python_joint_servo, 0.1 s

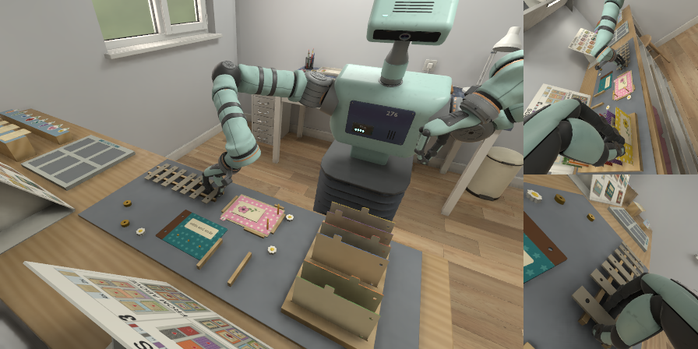R joints 103 75 -100 105 -147 120 -79, 520 -371 846, 0 -2 -100, 0 -100 2, 17, tips 13 25 104, 17 54 105, 4 54 105. L joints -5 134 47 127 148 -49 12, 383 126 1052, 0 0 -100, -54 84 0, 0, tips 12 -34 104, 18 -42 105, 4 -41 105. Torso joints 152. Base. Camera 979 37 1345, -72 -38 -58, -48 88 2
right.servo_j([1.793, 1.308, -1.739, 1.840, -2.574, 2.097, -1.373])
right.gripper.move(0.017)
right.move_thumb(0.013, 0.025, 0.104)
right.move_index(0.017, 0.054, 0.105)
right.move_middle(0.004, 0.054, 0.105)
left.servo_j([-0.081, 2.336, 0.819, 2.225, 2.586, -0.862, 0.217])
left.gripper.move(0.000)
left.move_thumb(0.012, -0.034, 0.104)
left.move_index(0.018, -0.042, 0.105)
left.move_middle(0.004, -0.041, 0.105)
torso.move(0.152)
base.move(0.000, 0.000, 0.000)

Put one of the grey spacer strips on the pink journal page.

right.servo_j([1.845, 1.322, -1.747, 1.849, -2.565, 2.134, -1.410])
right.gripper.move(0.002)
right.move_thumb(0.013, 0.030, 0.103)
right.move_index(0.017, 0.051, 0.105)
right.move_middle(0.004, 0.053, 0.105)
left.servo_j([-0.080, 2.336, 0.819, 2.226, 2.585, -0.862, 0.217])
left.move_thumb(0.013, -0.038, 0.103)
left.move_index(0.018, -0.039, 0.104)
left.move_middle(0.004, -0.040, 0.104)
